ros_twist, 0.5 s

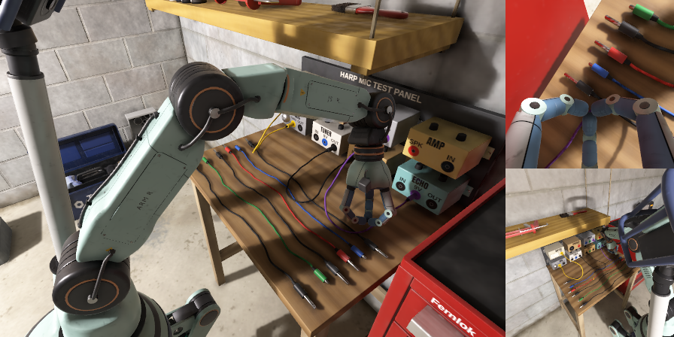R 521 -190 45, -21 -37 -91, -10 93 -35, 5, tips 0 -11 132, 9 6 132, -9 5 132. Base. Camera 96 -428 535, 40 70 -60, 84 -53 -6

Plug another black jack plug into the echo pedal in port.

twist: {linear: {x: -0.012, y: -0.063, z: -0.036}, angular: {x: 0.18, y: 0.24, z: -0.05}}
gripper: {position: 0.022}
thumb: {thumb_x: 0.000, thumb_y: -0.010, thumb_z: 0.000}
index: {index_x: 0.008, index_y: 0.004, index_z: 0.000}
middle: {middle_x: -0.009, middle_y: 0.005, middle_z: 0.002}
cmd_vel: {linear: {x: 0.000, y: 0.000}, angular: {z: 0.000}}
